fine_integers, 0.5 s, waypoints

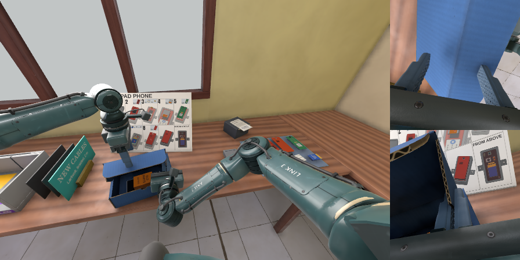R 521 0 103, 100 -1 -5, -1 -99 -10, 2. L 497 115 193, 1 0 -100, -100 -8 -1, 71. Base. Head -14 35. Camera 114 -22 540, 79 -20 -58, -25 -97 0
52094,44,10276,-22224,1254,-21229,206,49726,11538,19339,-23032,21319,-117,7138,0,0,0,-2495,6192

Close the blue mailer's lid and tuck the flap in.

52227,-153,10247,-22530,1375,-20956,0,50711,11715,15739,-23048,21359,-83,7193,-9,31,-4,-2492,6193
